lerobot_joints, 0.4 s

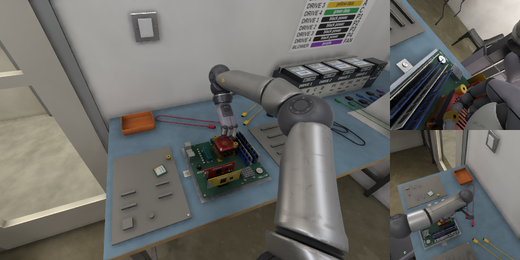R joints 126 47 36 63 135 115 19, 441 -358 58, 0 0 -100, -96 29 0, 4, tips 15 27 90, 15 49 92, 6 38 53, -8 36 47. Torso joints 653. Base. Head -30 42. Camera 123 -44 477, 64 -37 -67, -50 -87 0
{"j1.pos": 126.4, "j2.pos": 47.5, "j3.pos": 35.7, "j4.pos": 63.1, "j5.pos": 134.9, "j6.pos": 115.1, "j7.pos": 19.4, "grip.pos": 5, "thumb_x.pos": 15.1, "thumb_y.pos": 27.0, "thumb_z.pos": 89.8, "index_x.pos": 15.2, "index_y.pos": 49.1, "index_z.pos": 91.8, "middle_x.pos": 5.6, "middle_y.pos": 38.0, "middle_z.pos": 52.8, "ring_x.pos": -8.5, "ring_y.pos": 36.1, "ring_z.pos": 46.9, "t1.pos": 653.4, "forward.pos": 0.0, "left.pos": 0.0, "turn_left.pos": 0.0, "pan.pos": -30.1, "tilt.pos": 42.0}

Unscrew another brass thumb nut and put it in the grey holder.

{"j1.pos": 138.6, "j2.pos": 45.5, "j3.pos": 28.2, "j4.pos": 86.5, "j5.pos": 110.0, "j6.pos": 106.9, "j7.pos": -24.2, "grip.pos": 0, "thumb_x.pos": 14.8, "thumb_y.pos": 35.4, "thumb_z.pos": 86.2, "index_x.pos": 17.1, "index_y.pos": 39.0, "index_z.pos": 86.3, "middle_x.pos": 5.6, "middle_y.pos": 38.0, "middle_z.pos": 52.7, "ring_x.pos": -8.5, "ring_y.pos": 36.0, "ring_z.pos": 47.2, "t1.pos": 652.4, "forward.pos": 0.0, "left.pos": -0.1, "turn_left.pos": 0.0, "pan.pos": -30.2, "tilt.pos": 42.0}
